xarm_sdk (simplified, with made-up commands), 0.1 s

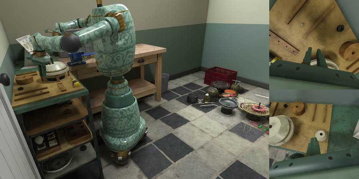R 431 -302 988, 52 24 -82, 42 -91 0, 0. L 528 68 912, 13 -7 -99, 57 -81 13, 18. Base. Camera 487 1223 1237, -42 -80 -42, -87 49 -5
right.set_servo_cartesian([430.8, -301.5, 988.1, 179.7, -35.0, 25.1])
right.set_gripper_position(0)
left.set_servo_cartesian([527.8, 68.2, 912.1, 172.3, -3.5, 35.7])
left.set_gripper_position(137)
base.move(0.0, 0.0, 0.0)

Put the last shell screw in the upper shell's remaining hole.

right.set_servo_cartesian([430.8, -301.4, 988.2, 179.7, -35.0, 25.1])
left.set_servo_cartesian([531.7, 87.3, 904.2, 171.1, -15.1, 29.9])
